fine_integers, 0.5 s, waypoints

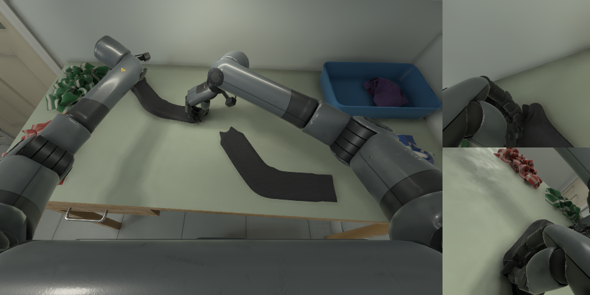R 560 74 817, 1 1 -100, 3 100 1, 0, tips 18 50 121, 25 66 123, 6 60 125, -14 60 121. L 728 341 817, 0 0 -100, -89 -45 0, 0, tips 18 -50 118, 25 -62 124, 6 -57 124, -13 -56 121. Base. Head 0 60. Camera 115 0 1370, 50 0 -87, 0 -100 0
56017,7373,81709,415,31302,98,0,1805,5010,12131,2528,6591,12318,560,5977,12475,-1372,5971,12075,72801,34136,81677,-26751,16461,84,0,1848,-4962,11842,2488,-6202,12408,560,-5694,12416,-1339,-5616,12097,0,0,0,0,10509

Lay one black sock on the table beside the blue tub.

56038,7200,82596,412,31305,236,0,2100,7075,11039,2505,5743,12029,560,4940,12063,-1363,6064,12061,72488,33958,82480,-26724,16457,-20,0,2048,-6262,11242,2388,-4802,11908,560,-4794,12016,-1338,-5459,12097,0,-2,4,-2,10499
